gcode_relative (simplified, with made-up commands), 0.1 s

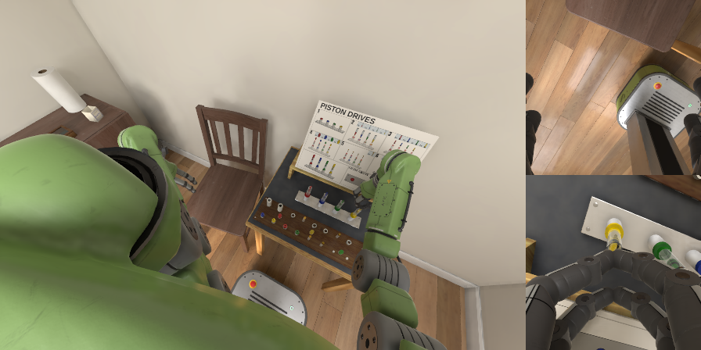R 566 -159 127, 1 0 -100, -38 92 0, 0, tips 18 -4 145, 18 4 145, -18 5 146, -18 -6 146. L 258 505 185, 0 0 -100, 51 -86 0, 126, tips 18 74 147, 18 -74 147, -18 -74 147, -18 74 147. Base. Camera 93 35 823, 49 26 -84, 47 -88 0

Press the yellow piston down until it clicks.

T1 G91 G1 X0.2 Y-0.3 Z-0.6
